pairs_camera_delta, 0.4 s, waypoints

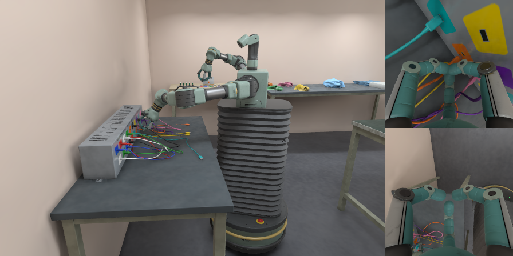R 81 -388 1971, -30 82 48, 77 50 -38, 13, tips 0 -14 132, 12 7 132, -13 8 133. L -299 8 1449, -55 79 27, -84 -53 -15, 0, tips 0 5 131, 6 -3 132, -7 -3 132. Base. Camera 487, -2 -95 -30

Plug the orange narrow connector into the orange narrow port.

R: position x=+0 y=+0 z=+0 grip=-1 thumb thumb_x=+0 thumb_y=+0 thumb_z=+0 index index_x=+0 index_y=+0 index_z=+0 middle middle_x=+0 middle_y=+0 middle_z=+0 | L: position x=-6 y=+2 z=+4 rotation rx=-0.1 ry=+0.1 rz=+0.1 grip=+18 thumb thumb_x=+0 thumb_y=-17 thumb_z=-14 index index_x=-24 index_y=+12 index_z=-25 middle middle_x=+25 middle_y=+12 middle_z=-25 | base forward=+0 left=+0 turn_left=+0.0
